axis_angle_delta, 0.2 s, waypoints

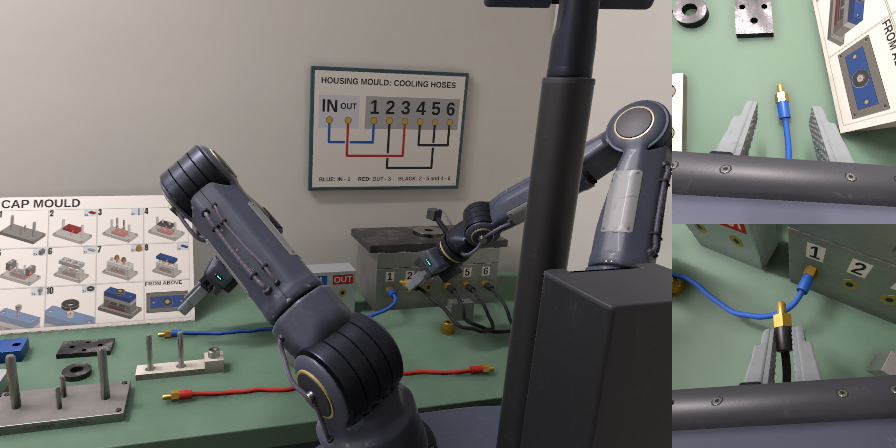R 494 -82 112, 57 32 -76, 49 -87 0, 15. L 549 405 81, 13 67 -73, 98 -20 0, 48. Base. Camera -525 389 526, 93 -26 -25, -26 -97 4

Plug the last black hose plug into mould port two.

right position: 1.9 -2.0 -0.9; rotation: 0.00 0.01 -1.00 9.0; gripper: 0.0
left position: 0.0 0.0 0.0
